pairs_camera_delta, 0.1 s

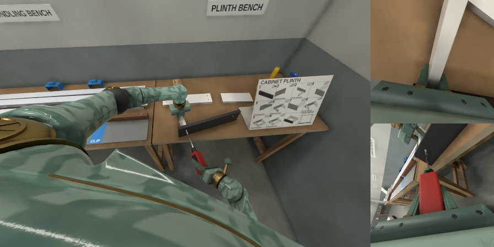R 60 188 616, -60 -34 72, 72 16 67, 42. L -30 -34 781, 0 57 82, 94 -27 19, 18. Base. Head 25 55. Camera 667, 0 -57 -82

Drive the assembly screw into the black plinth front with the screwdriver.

R: position x=-1 y=-3 z=+1 rotation rx=+0.0 ry=+0.0 rz=+0.1 grip=-10 | L: position x=+0 y=+0 z=-1 rotation rx=+0.0 ry=+0.0 rz=-0.1 grip=-18 | base forward=+0 left=+0 turn_left=+0.0
